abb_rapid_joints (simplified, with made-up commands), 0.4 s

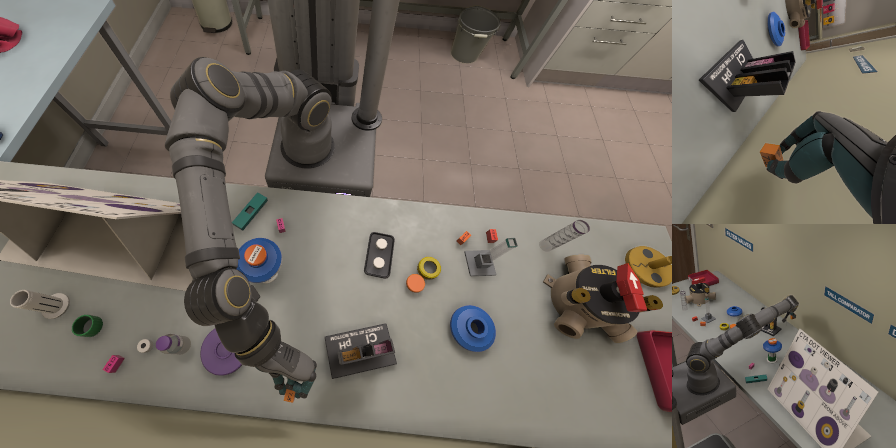R joints 41 49 62 77 -9 37 -95, 644 63 129, 57 -7 -82, 11 99 0, 5, tips 13 26 104, 13 49 105, 6 37 53. Torso joints 499. Base. Camera 596 113 680, -42 -2 -91, -10 99 3
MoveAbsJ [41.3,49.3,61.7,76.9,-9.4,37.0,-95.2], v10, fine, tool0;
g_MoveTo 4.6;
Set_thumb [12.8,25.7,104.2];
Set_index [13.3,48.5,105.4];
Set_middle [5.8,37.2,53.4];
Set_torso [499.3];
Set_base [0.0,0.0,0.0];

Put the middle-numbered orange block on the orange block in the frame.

MoveAbsJ [26.8,33.6,45.8,76.1,-12.6,31.6,-64.1], v200, fine, tool0;
g_MoveTo 0.0;
Set_thumb [13.6,39.0,100.2];
Set_index [15.3,35.9,100.7];
Set_middle [5.7,37.2,53.2];
Set_base [0.0,0.1,0.0];
